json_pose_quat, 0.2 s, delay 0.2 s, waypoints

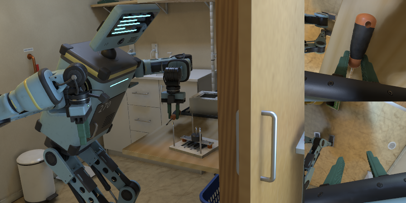R 294 -466 173, 0 2 -100, 40 -92 -1, 50. L 374 145 55, -2 -5 -100, 100 5 -3, 26. Base. Camera 913 -1279 542, -40 88 -26, 92 40 -7
{"right": {"position": [0.294, -0.466, 0.173], "rotation": [0.008, -0.979, -0.205, -0.003], "gripper": 0.050}, "left": {"position": [0.374, 0.145, 0.055], "rotation": [0.009, 0.687, 0.726, -0.026], "gripper": 0.026}, "base": [0.000, 0.000, 0.000]}

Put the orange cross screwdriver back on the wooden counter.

{"right": {"position": [0.290, -0.473, 0.173], "rotation": [0.004, -0.979, -0.204, -0.001]}, "left": {"position": [0.370, 0.163, 0.021], "rotation": [0.000, 0.766, 0.643, -0.002], "gripper": 0.000}}
